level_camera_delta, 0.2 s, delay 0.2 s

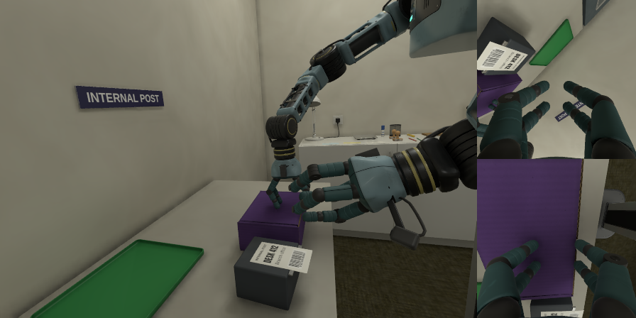R 127 278 658, 6 100 -2, 94 -6 -34, 52, tips 19 -34 131, 19 35 131, -19 36 131, -19 -34 131. L 92 152 357, -85 36 39, -53 -65 -55, 20, tips 19 18 131, 19 -18 131, -19 -18 131, -19 18 131. Base. Camera 382, -2 20 98, 100 9 0

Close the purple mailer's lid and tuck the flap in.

R501504500498500495499t500499500i500498500m500499500r500499500 L563537463470514509500i500500500m500500500r500500500 B500500500
